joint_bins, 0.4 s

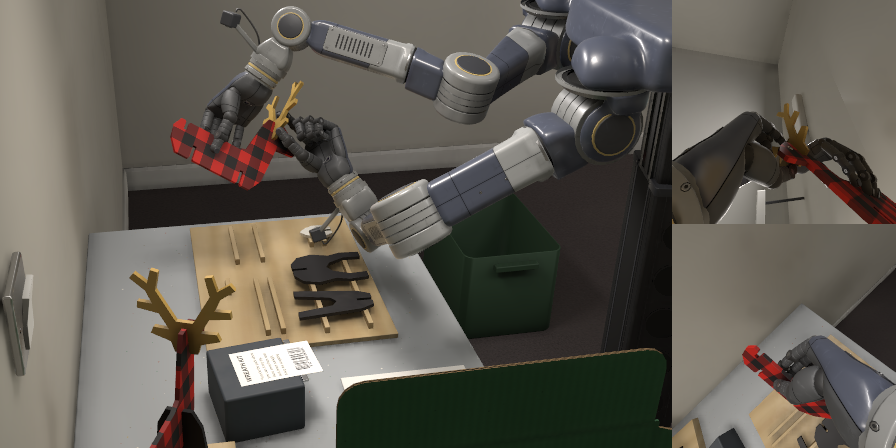R joints -51 88 74 61 -55 -72 54, 663 87 1086, 15 79 -59, 70 -51 -50, 0, tips 16 38 124, 24 54 125, 3 52 126, -12 50 121, -27 48 109. L joints 17 65 -119 78 -83 -86 39, 559 -2 1093, 69 27 67, -9 95 -29, 17, tips 15 -25 125, 15 -70 125, 6 -45 63, -10 -43 56, -22 -41 51. Torso joints 580. Base. Camera 385 1457 1662, 5 -89 -46, -100 -6 1

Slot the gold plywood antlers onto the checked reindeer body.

128 128 128 128 128 128 128 0 128 128 128 128 128 128 128 128 128 128 128 128 128 128 128 128 128 128 128 128 128 128 127 128 146 128 128 111 128 128 128 133 128 130 133 128 129 131 128 128 128 128
